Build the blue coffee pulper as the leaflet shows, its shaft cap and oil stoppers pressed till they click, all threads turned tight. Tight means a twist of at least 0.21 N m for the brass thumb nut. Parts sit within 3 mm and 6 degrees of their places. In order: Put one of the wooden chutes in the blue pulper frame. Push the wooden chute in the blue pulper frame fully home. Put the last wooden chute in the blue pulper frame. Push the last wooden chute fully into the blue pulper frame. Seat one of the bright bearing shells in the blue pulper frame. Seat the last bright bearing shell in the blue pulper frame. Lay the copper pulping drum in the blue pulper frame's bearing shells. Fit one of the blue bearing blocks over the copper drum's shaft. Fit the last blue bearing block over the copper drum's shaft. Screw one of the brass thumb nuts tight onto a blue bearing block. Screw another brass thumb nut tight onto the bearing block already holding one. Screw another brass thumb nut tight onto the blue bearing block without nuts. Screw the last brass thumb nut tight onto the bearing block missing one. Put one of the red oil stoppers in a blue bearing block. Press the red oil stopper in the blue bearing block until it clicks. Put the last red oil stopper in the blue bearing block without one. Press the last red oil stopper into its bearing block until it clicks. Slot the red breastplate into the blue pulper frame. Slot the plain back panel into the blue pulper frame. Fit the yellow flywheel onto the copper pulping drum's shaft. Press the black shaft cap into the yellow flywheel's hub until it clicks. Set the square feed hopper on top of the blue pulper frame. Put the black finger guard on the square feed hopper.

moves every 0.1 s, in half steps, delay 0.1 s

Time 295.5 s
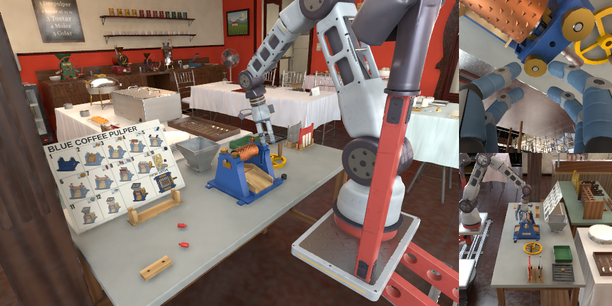C522 R536589509526597497510501600032t518476646i518523647m482523647r482476646e563473448

Rt500507500i500492500m500492500r500507500
Rt500510500i500494500m500495500r500510500
Rt500501500i500494500m500494500r500505500
Rt500498500i500499499m500495500r500505500
Rt500507497i500489496m500492497r500507497
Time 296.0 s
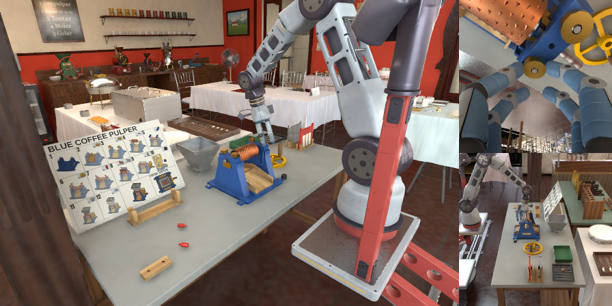C522 R535589509526597497510501600023t518480647i518519648m482516647r482484646e563473449

Rt500521492i500474488m500478489r500522489
Rt500531485i500461478m500466478r500534479
R500500500500502500500t500532483i500458474m500468478r500531479
R500500497500516500500m500472481r500528482
R500500497500532500500t500531484
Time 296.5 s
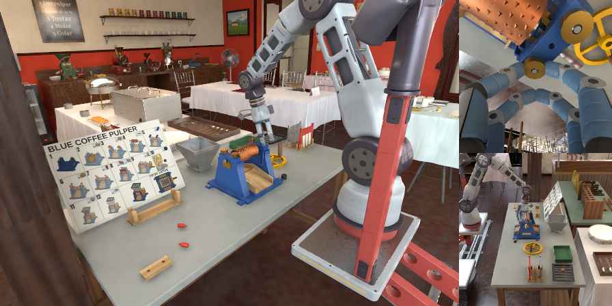C522 R535589509526597496511501599019t518482646i518517647m482505642r482495642e563473449

R498500496500540500500
R498500496500542500500
R498500496500542500500
R498500496500544500500
R498500496500544500500
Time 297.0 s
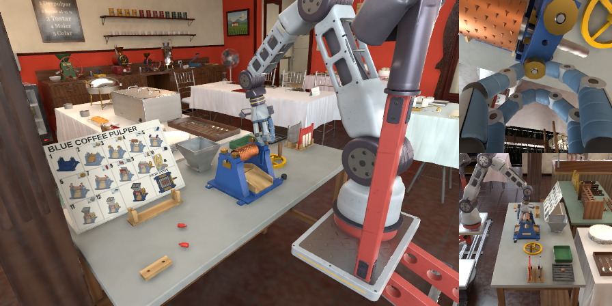C522 R535590508523597488543500590019t517482646i518517646m482505642r482495642e563474451

R498500496500540500500
R498500499500526500500
hold
hold
R501498498500498500500t502524489i499467483m500478487r500521488
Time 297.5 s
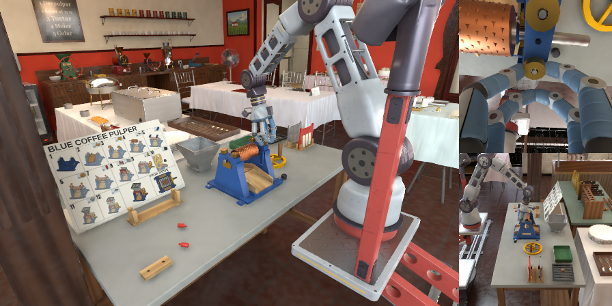C522 R534590507520597484561500579020t516482646i518517646m482505642r482495642e563474452

R503496500500492500500t501509497i500488496m500492496r500508496
Rt500499500i500500501m500500501r500501500
Ri500501500m500501500r500499500
Rt500499500
Ri500500499m500500499r500500499
R500500500t500498499i500502499m500502499r500498499
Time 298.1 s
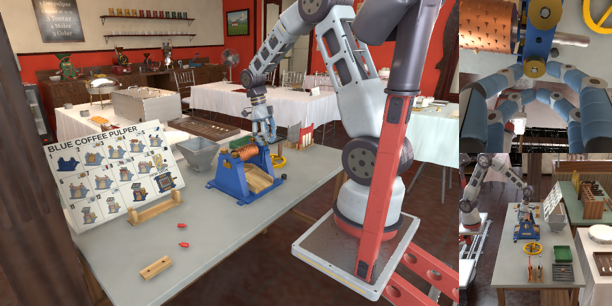C522 R535589507521597485558500581025t516479647i518520647m482507643r482493643e563474452

Rt501494499i500506499m500510501r500490501
Rt501493499i500506499m500514503r500486503
Rt502496500i500504500m500514503r500486504
Rt501500500m500510502r500490503
Rt501502501m500506502
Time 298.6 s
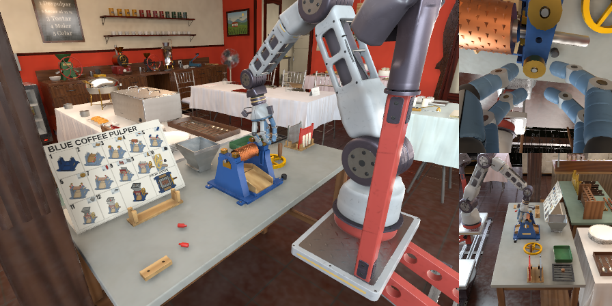C522 R535589507521597484559500581037t518473646i518525646m482520645r482480645e563474452

Rr500497501
R497492497
R491478492
R478466482502498501500
R464464468502494504500
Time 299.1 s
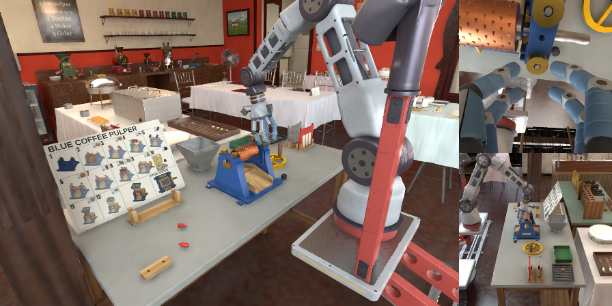C522 R534586506521597485559500581035t518474647i518526646m482525647r482476646e563474451

R459470462501494506500
R465480467501496506500
R476490478500496503500
hold
hold
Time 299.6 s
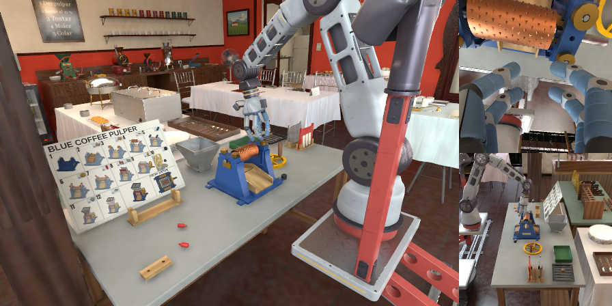C522 R526581499518597487555501584035t518475647i518526646m482525647r482476646e564471444

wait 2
Rr500499500
Rt500493502i500507502m500507502r500492502
Rt500478504i500522504m500523504r500477504
Rt500462502i500538502m500538502r500461502
Rt500462498i500541498m500540498r500459498
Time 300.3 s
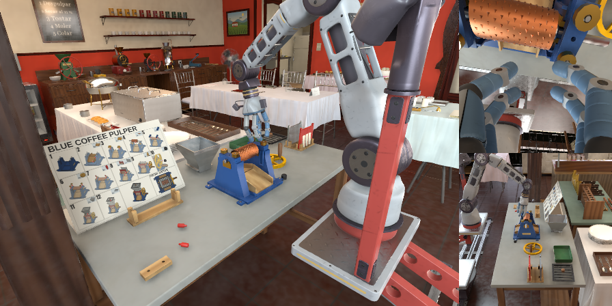C522 R526581499518597486555501584049t518467649i518532649m482532649r482468649e564471444

Rt500472496i500530496m500530496r500470496
hold
Rt500494498
hold
R497500497t500505500i500498500m500499500r500501500
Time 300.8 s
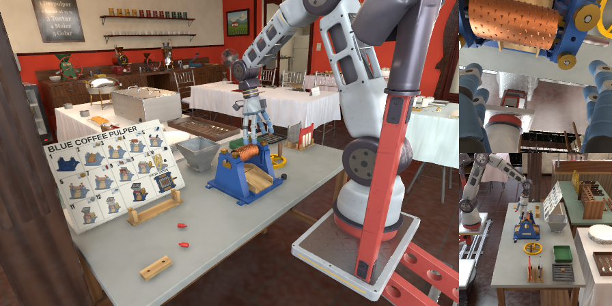C522 R526581499518597486555501584126t518427647i518573647m482573647r482427647e564471444

R484498485500498503500t500512500i500495500m500495500r500505500
R465494470500496503500t500513500i500491500m500492500r500508500
R443488449501492506500t500510500i500490500m500490500r500510500
R425488434502490507500t500506499i500489499m500490499r500511499
R413486423502488510500t500504500i500489500m500490500r500511500
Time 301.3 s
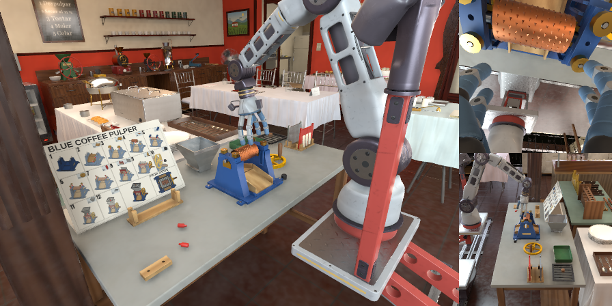C522 R519580493517598487552502585109t518440647i518565647m482566647r482434647e562470441

R407488418502488510500t500504500i500489500m500490500r500511500
R406490416502488510500t500504500i500489500m500490500r500510500
R406494416502488510500t500506500i500489500m500490500r500511500
R406498416501488511500t500507500i500488495m500490498r500511496
R405500413501488511500t500507500i500488491m500489494r500512492
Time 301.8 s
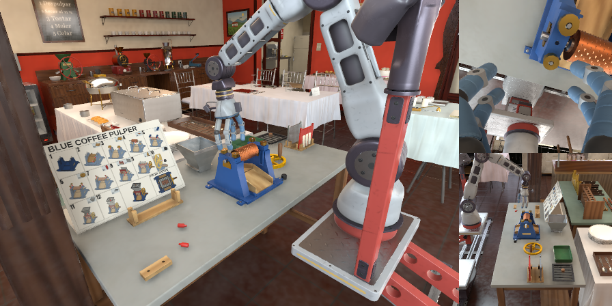C522 R497577473511599492543503590086t518447647i518549647m482550647r482451647e558469431

R407512415502486510500t500508500i500489487m500489490r500511488
R410526417502486510500t500508496i500490488m500489487r500510487
R415550427504486511500t500508493i500490492m500490489r500510491
R424568431504486511500t500508489i500490496m500490493r500510495
R432588440504486511500t500509488i500490499m500490497r500510499
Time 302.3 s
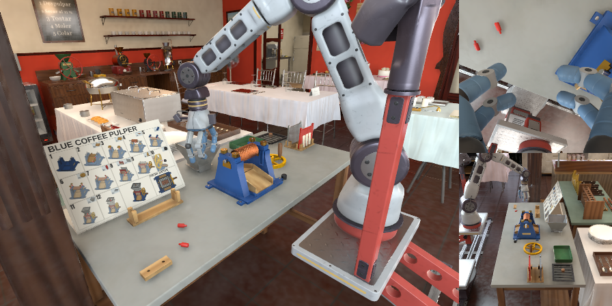C522 R474582452503600495531503595055t518459643i518531632m482533634r482469632e547472426

R442598448504486511500t500510491i500495500m500494499r500505500
R448606453504488511500t500509495i500496500m500494500r500505500
R451606453504488511500t500507498
R453600457504488508500t500506499m500497500
R457590460504488508500t500505500
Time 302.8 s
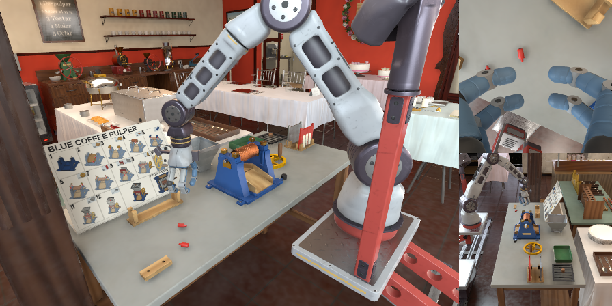C522 R460603439497600499521502598034t518472631i518522631m482523631r482477631e530481423

R465570470502492507500t500504499i500498499m500498499r500502499
R476550478503494505500t500504499i500495498m500495498r500505498
R488526490t500502500i500501500m500500499r500499500
Ri500501500m500501500r500499500
Ri500503501
